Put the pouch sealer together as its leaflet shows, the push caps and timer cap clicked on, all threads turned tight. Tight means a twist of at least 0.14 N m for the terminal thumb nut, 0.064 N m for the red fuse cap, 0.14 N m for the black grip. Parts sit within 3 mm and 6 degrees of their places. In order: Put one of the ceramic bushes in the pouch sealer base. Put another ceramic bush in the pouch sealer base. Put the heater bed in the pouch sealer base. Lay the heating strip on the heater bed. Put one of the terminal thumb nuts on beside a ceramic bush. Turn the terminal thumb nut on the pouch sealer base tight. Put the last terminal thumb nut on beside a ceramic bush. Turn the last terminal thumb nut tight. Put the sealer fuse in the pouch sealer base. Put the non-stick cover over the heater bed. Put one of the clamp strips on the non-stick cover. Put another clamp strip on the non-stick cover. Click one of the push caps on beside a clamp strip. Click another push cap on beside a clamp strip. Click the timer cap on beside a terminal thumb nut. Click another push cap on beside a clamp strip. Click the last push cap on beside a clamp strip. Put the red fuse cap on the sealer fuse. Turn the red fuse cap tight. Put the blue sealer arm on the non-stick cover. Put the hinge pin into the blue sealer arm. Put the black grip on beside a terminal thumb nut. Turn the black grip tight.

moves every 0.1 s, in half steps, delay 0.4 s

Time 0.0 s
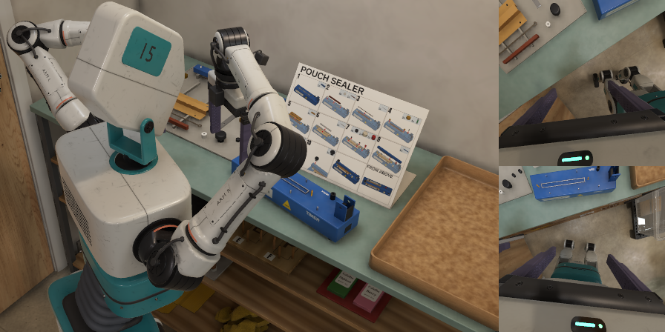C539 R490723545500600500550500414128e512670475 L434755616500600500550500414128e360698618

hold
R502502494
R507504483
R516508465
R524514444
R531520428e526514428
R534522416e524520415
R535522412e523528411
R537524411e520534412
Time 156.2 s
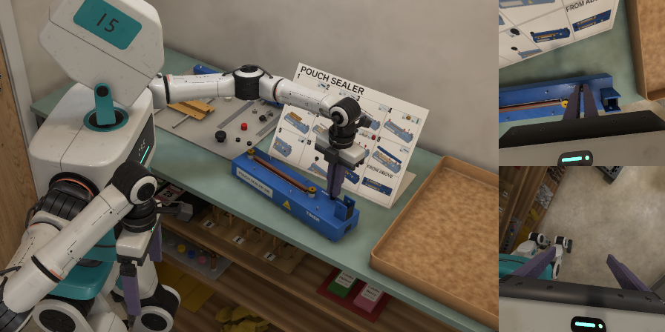C539 R451744459500600500482500402128e398712418 L561788580500600500571500430019e502729625

hold
L502486501
L499470502500498500500
L492446508500490500500
L482436520500482500500
L460458547500478500500
L441492571499476502500
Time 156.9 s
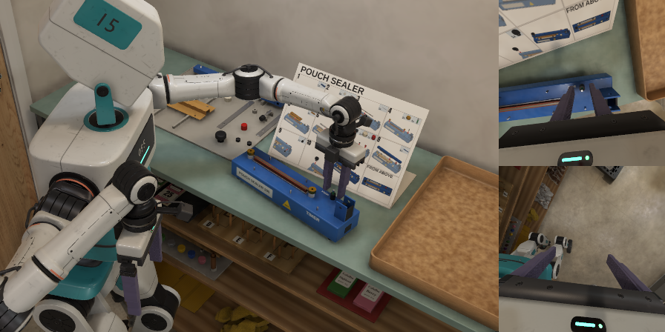C539 R451744459500600500482500402128e398712418 L562786580500600500571500430038e502729625

L431510582499474502500
L427514583499474502500
L427514581499474502500
L429514582499472502500
L427512583499468504500
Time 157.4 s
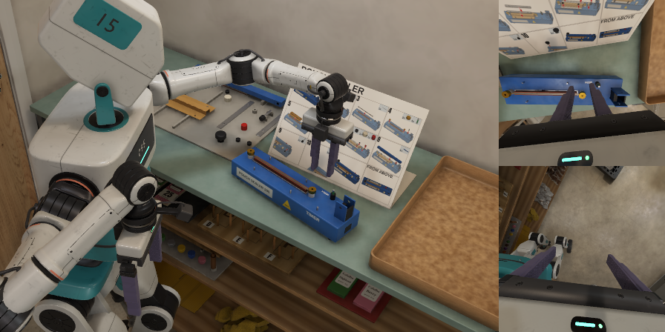C539 R451744459500600500482500402128e398712418 L552776592501600500583499445038e498725638

L427512583501468504500
L429510582501468502500
L429510582499468502500
L427510583499468502500
L427508583499468502500
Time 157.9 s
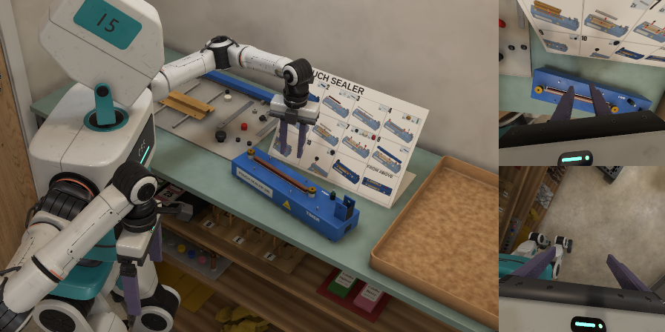C539 R451744459500600500482500402128e398712418 L532779614501600499595499469038e482729665

L429508582501468502500
L429508582501470502500
L429508582499470502500
L429506582499468502500
L429506582499468502500e395502512
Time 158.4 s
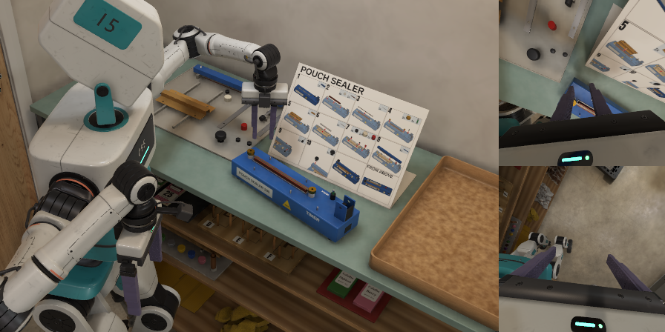C539 R451744459500600500482500402128e398712418 L512782637501600500600499500038e457730683

L429508582501468502500e398506502
L429508582501468502500e400504495
L429506582502468501500e402502487
L429506582500470500500e410502481
L429508582499470502500e417504479
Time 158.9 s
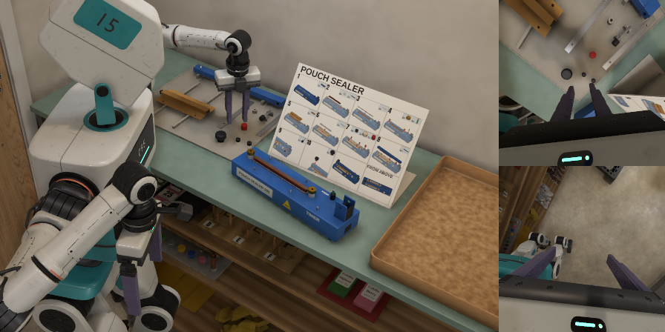C539 R451744459500600500482500402128e398712418 L492784660501600499596500529038e427730689

L429508584501468502500
L431508584502470501500
L429506582502472501500
L430508580502472501500e451504476
L434510579502470501500e462506481
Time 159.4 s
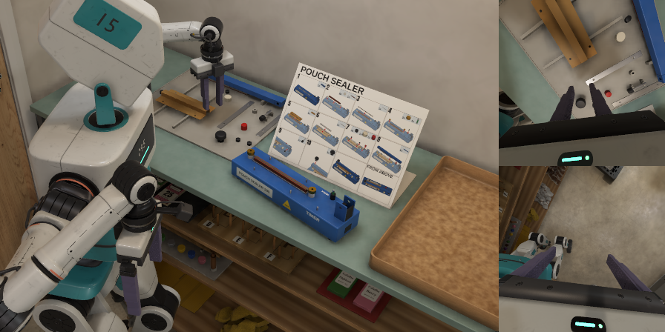C539 R451744459500600500482500402128e398712418 L473786682500600499583500557038e400731685

L441514571500472500500e472506482
L460524545500480500500
L481532522501490502500
L496526507501496502500
L499516502502498501500
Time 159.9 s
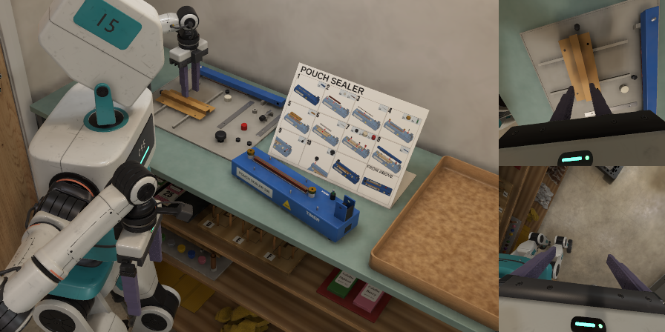C539 R451744459500600500482500402128e398712418 L454788704501600500563500577038e385731678

hold
hold
hold
L502512501
L502526501
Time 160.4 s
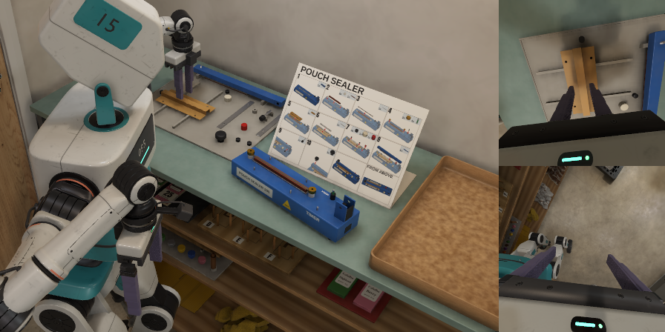C539 R451744459500600500482500402128e398712418 L450795709500600500557500582038e383732676

L500532500
L500534500e502512501
L500526500e502512501
L502514501e502508501
hold
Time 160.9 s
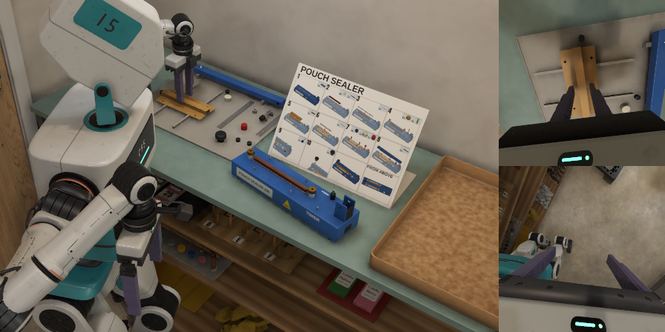C539 R451744459500600500482500402128e398712418 L450798709500600500557500582038e382733676

hold
hold
hold
L498500499500500500477
hold
L500500500
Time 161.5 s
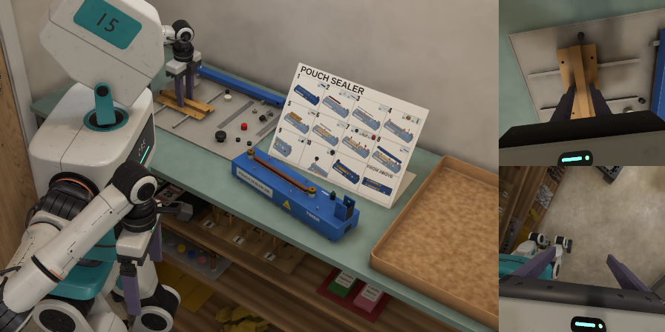C539 R451745459500600500482500402128e398712418 L450803709500600500557500582038e383735676

hold
hold
hold
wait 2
L500494500
L500482500
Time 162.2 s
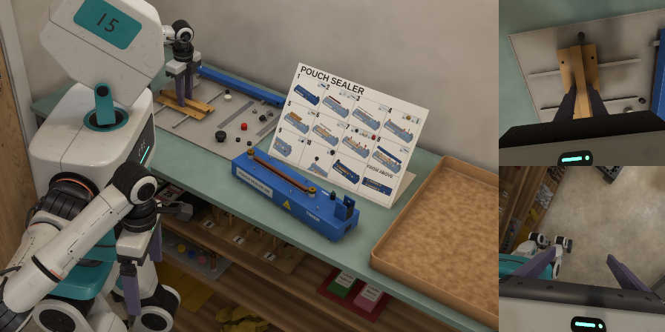C539 R451744459500600500482500402128e398712418 L450803709500600500557500582021e382735676

L504462495
L510440486
L525442463e509488507
L545464436500502500500e521496514
L560482419500504500500e532498519
L561486415498504499500e539496523
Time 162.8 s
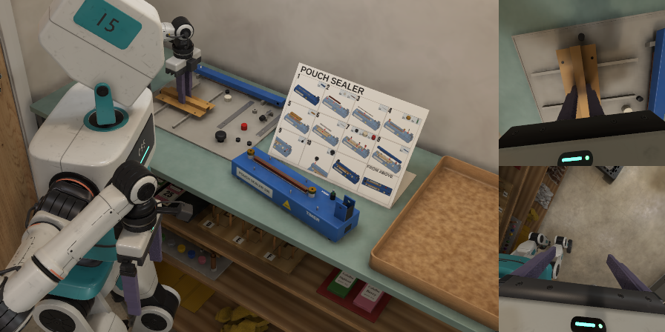C539 R451744459500600500482500402128e398712418 L450799709500600500557500582021e382733676

L559484415498504499500e547498524
L559484415498504499500e557500526
L561482415498504499500e565500529
L562482413498504499500
L561482415498504499500
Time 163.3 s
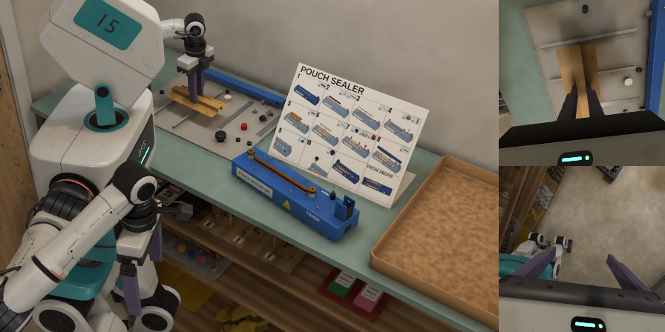C539 R451744459500600500482500402128e398712418 L463789692500600501559499581021e389731680

L561482415498504499500
L561484415498504499500
L560490413500504500500
L562494413500504500500
L561496415498504499500
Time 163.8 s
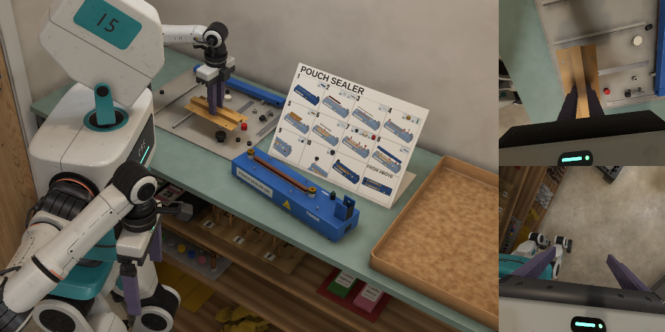C539 R451744459500600500482500402128e398712418 L479784668500600500562500578021e408730687

L561496415499504498500
L562496413499504498500
L562496413498504499500
Re502500501 L561498415498506499500e600498455
L561498415
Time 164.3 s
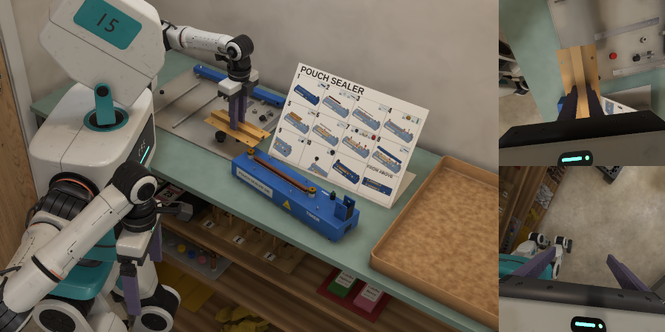C539 R451744459500600500482500402128e398712418 L496781645499600500565500576021e438729688

L562496413501504498500
L559500417501504498500
L555504422499504498500
L542512439
L524524467
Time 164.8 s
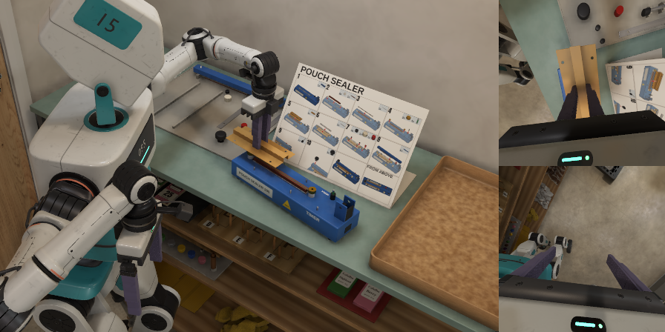C539 R451744459500600500482500402128e399712418 L513780621499600500568501573021e467730677

L509526490
L502520499
L500514500500502500500
L500510500
L500506500
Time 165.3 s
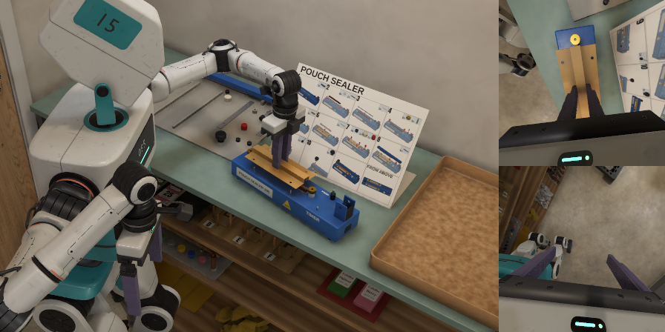C539 R451745459500600500482500402128e398712418 L526783603500600500570500572021e484731663

hold
hold
hold
L500506500
L499514502
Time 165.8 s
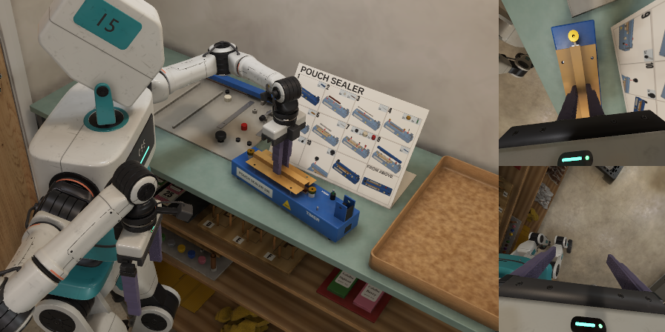C539 R451744459500600500482500402128e398712418 L526787603500600500570500571021e484732663

L499516502
L500514500
L500512500
L500512500
L500508500
hold
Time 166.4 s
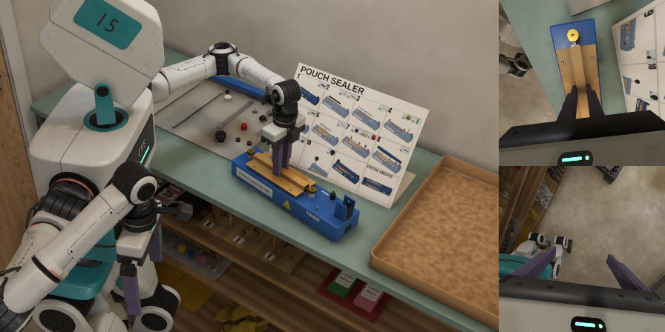C539 R451744459500600500482500402128e398712418 L526789603500600500570500571021e483733664

hold
L500502500500500500513
hold
hold
hold
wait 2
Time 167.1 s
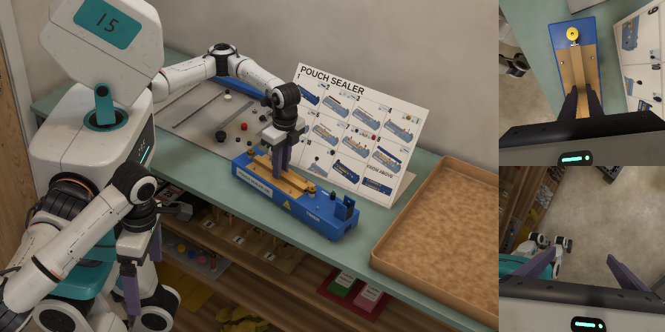C539 R451744459500600500482500402128e398712418 L526791603500600500570500571021e483734664

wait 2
L500488500
L499474502
L497456512500510500500
L491448526500520500500
L480468557500526500500
L472494584500530500500
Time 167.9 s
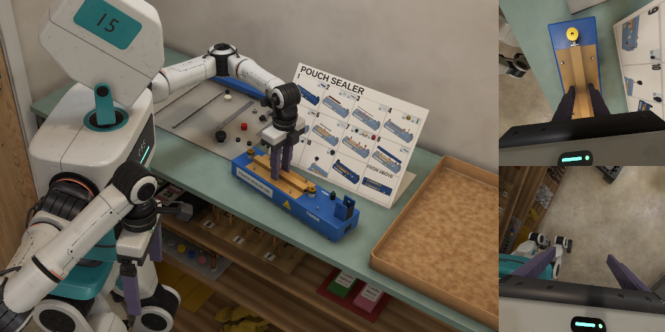C539 R451744459500600500482500402128e398712418 L526791603500600500570500571034e483734664

L470506593500532500500
L471504589500534500500
L472502584501534502500
L473502580501534502500
L473502580502534501500
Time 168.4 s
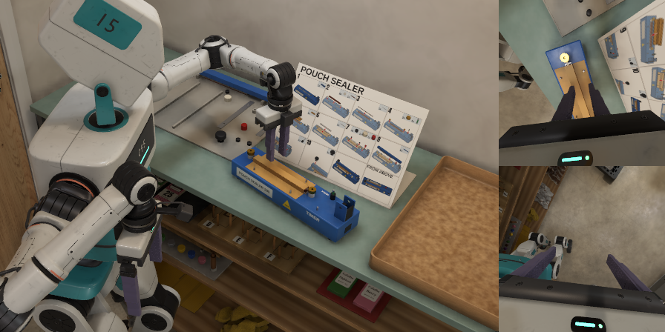C539 R451745459500600500482500402128e398712418 L522782615501600500582500557034e475731671

L473502582500532500500
L473508582500532500500
L473514582502532501500
L473516582502534501500
L473516582502536501500
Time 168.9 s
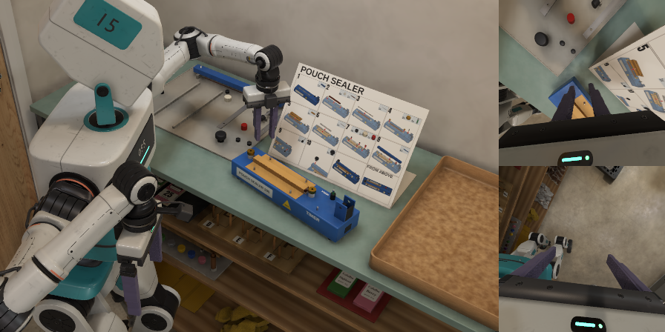C539 R451744459500600500482500402128e398712418 L514783638500600500596500527034e456731683

L472516584500536500500e443498511
L472516584500536500500e448502506
L474516586502536501500
L471518587502536501500
L469518589502534501500
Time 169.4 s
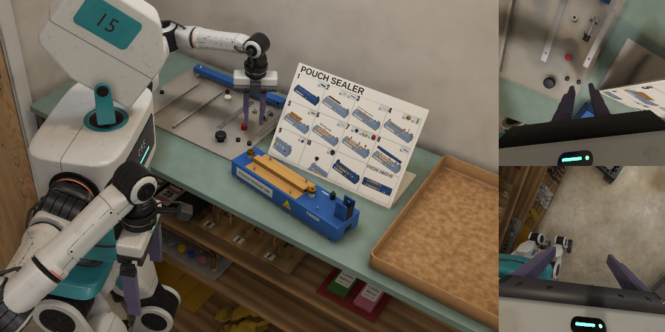C539 R451744459500600500482500402128e398712418 L507786661500600500600500495034e437729688

L471520589500532500500
L473530582500530500500
L479540569502528501500e484502500
L487542540502520501500e494506500
L496536515502512499500
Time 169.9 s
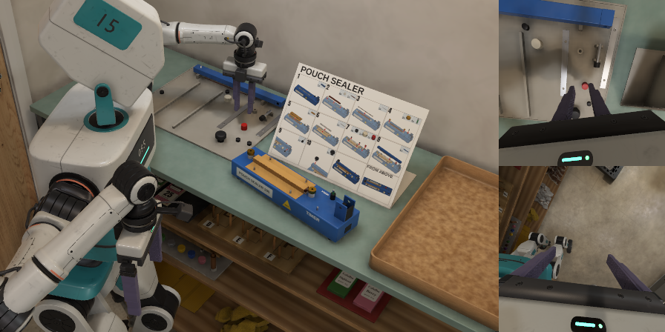C539 R451744459500600500482500402128e399712418 L499791685500600500593500463034e424728689

L499524504502506499500
L500514500
hold
hold
hold
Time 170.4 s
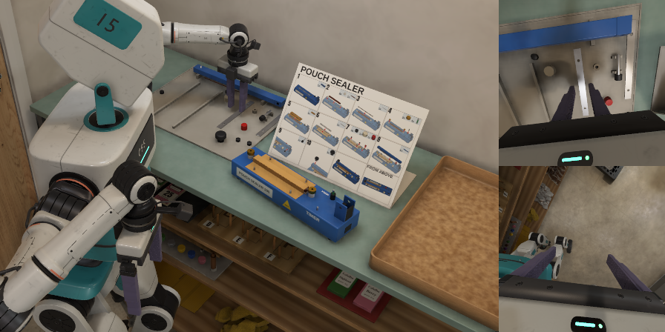C539 R451744459500600500482500402128e398712418 L494801699500600499583500444034e420728689

L499506496
L499512496
L499514498
L501514498
L501512498
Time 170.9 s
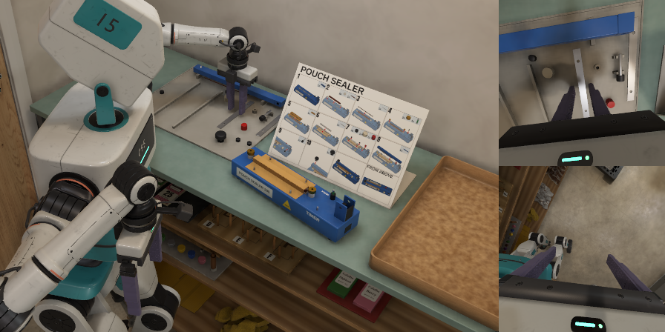C539 R451744459500600500482500402128e398712418 L494803699500600500582500443034e420728689

L500508500
hold
hold
hold
L500504500500500500476
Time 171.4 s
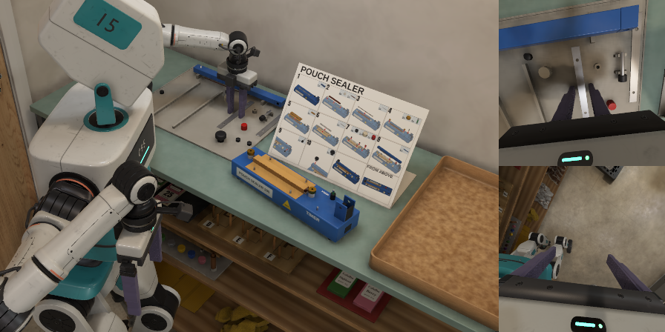C539 R451744459500600500482500402128e398712418 L494806699500600500582500443034e420728689

hold
hold
hold
hold
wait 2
L502506501500500500504
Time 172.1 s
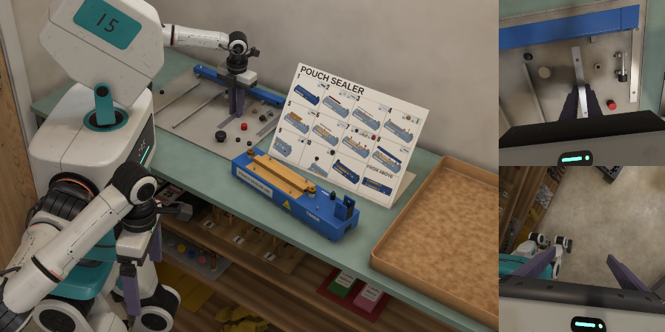C539 R450745459500600500482500402128e398712418 L494806699500600500582500443017e420728689

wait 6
L502492501
L502474499
L502448494
L504430487500498500500
L514438466500486500500
L524456444499472502500
L533468428499466502500e532510503
L535474419498464499500
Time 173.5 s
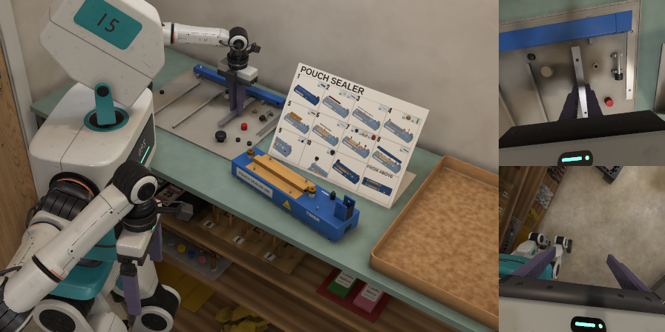C539 R451744459500600500482500402128e399712418 L494800698500600500582500443017e419728689

L535476419498462499500
L533476420498464499500
L531478426500468500500
L529482433500472500500
L529488435498472499500
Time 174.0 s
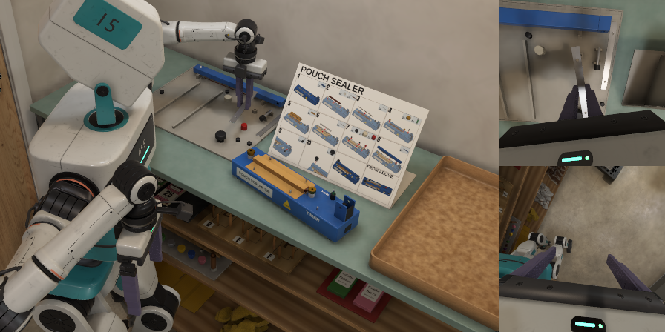C539 R451744459500600500482500402128e398712418 L501788683500600500594500465017e426729689

L530492431498468499500
L532496424500464500500
L533498418500464500500
L536498417498464499500
L536498417498462499500
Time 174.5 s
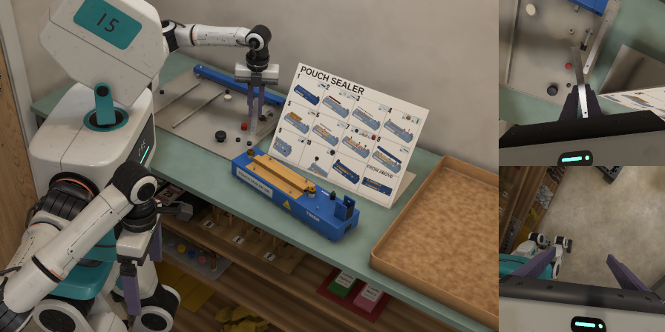C539 R451744459500600500482500402128e398712418 L509782663500600500600500495017e440730688

L536498417498462499500
Re502500501 L536498417500462500500e569496463
L536496415501462498500
L537496413499464498500
L536500415498464499500
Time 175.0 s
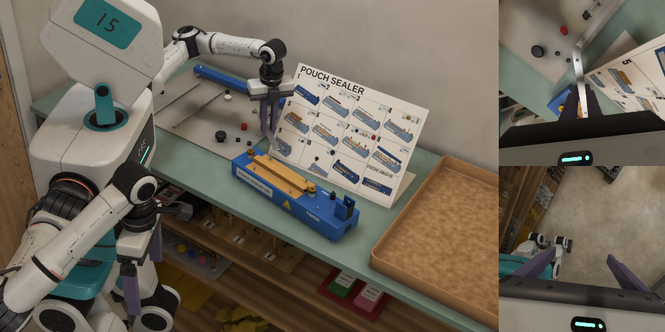C539 R451744459500600500482500402128e398712418 L519782640500600500596500529017e459731682

L533504420498466499500
L522518444501474498500
L512530472501484498500
L505526491498492499500
L501516498
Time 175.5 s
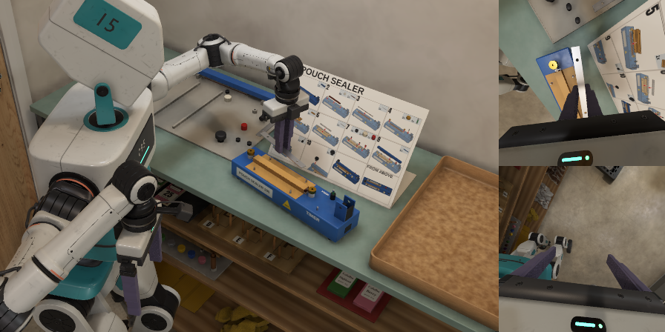C539 R451744459500600500482500402128e399712418 L529781617500600500579500561017e478731669

L500512500
L500510500
hold
hold
hold
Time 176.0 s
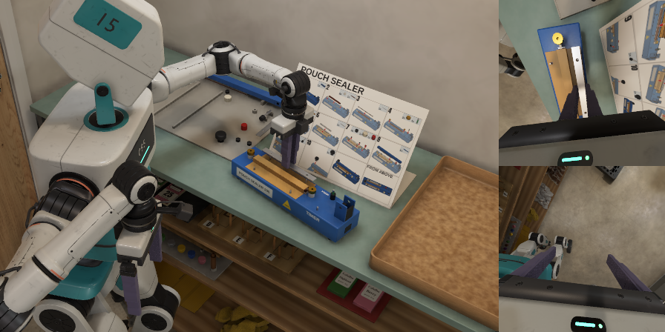C539 R451744459500600500482500402128e399712418 L532787609500600500570500571017e483733664

L500506500
L500510500
L499514502
L499514502
L500514500
L500512500
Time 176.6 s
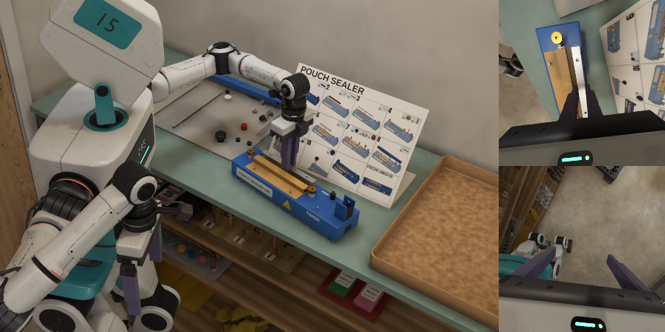C539 R451744459500600500482500402128e399712418 L532788609500600500570500571017e483733664

hold
hold
L500502500500500500510
L500502500500500500505
hold
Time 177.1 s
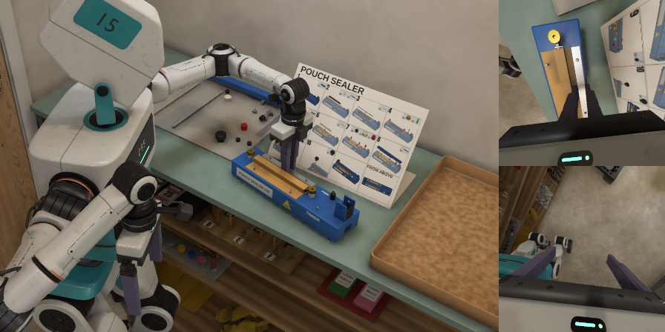C539 R451744459500600500482500402128e399712418 L532792609500600500570500571017e482735664

hold
hold
hold
L500500500
L500488500
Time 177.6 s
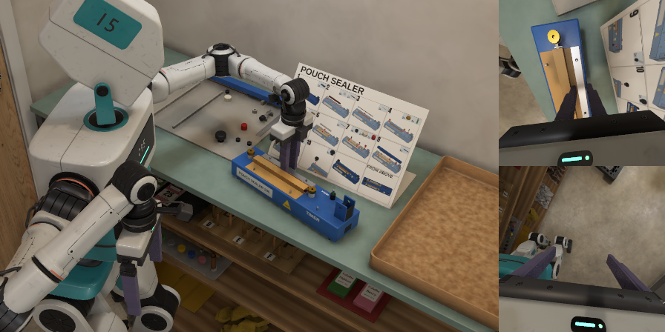C539 R451744459500600500482500402128e399712418 L532792609500600500570500571027e482735664

L501474498
L501468498
L500470500
L500482500
L500494500
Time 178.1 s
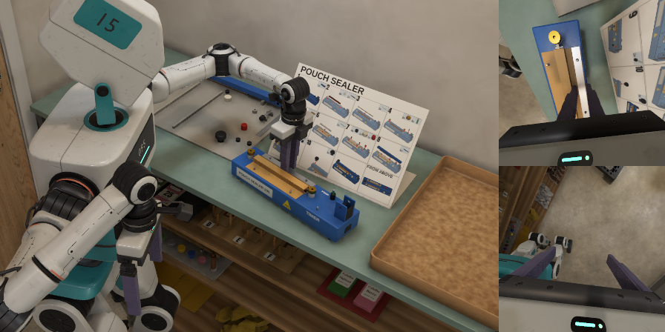C539 R451744459500600500482500402128e399712418 L532790609500600500570500571022e482734664

hold
hold
L491500510500506500504
L481498522500514500500
L467496536500524500500
L455496548500532500500
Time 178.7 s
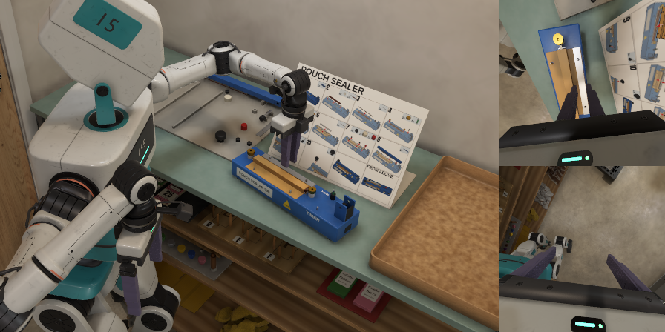C539 R451744459500600500482500402128e399712418 L532785609500600500570500571022e483732664

L450496552500536500500
L450496552500538500500
L451496555501538502500
L453496555501536502500
L457500557500536500500
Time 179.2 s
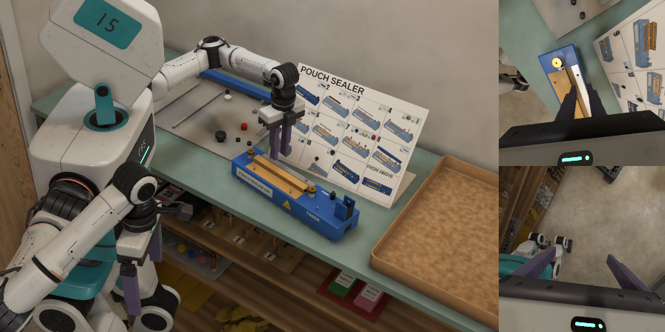C539 R451744459500600500482500402128e399712418 L524784618501600500583500555026e476732671

L462504560500538500500
L467506566501538502500
L473508567501536502500
L477512566499536502500
L479512567500538500500
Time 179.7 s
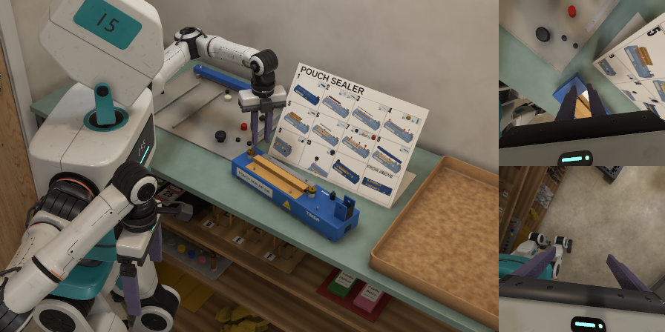C539 R451744459500600500482500402128e399712418 L511784633501600500598499522026e458731682

L487512569502538501500
L496514567502538501500
L507516564500538500500
L520518562500536500500
L528518562502536501500
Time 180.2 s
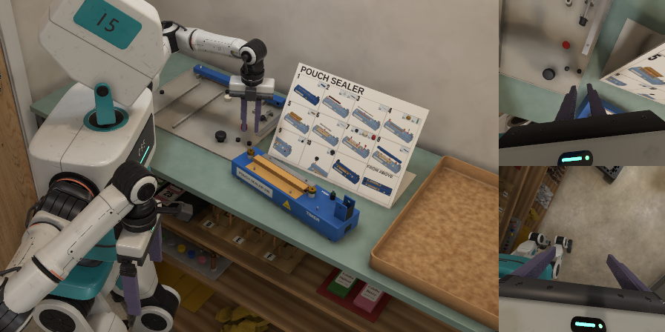C539 R451744459500600500482500402128e399712418 L504786651500600500599500486026e441729688

L535520560502536499500
L543524556501530498500
L544528550500520500500
L537528537502510501500
L527524522
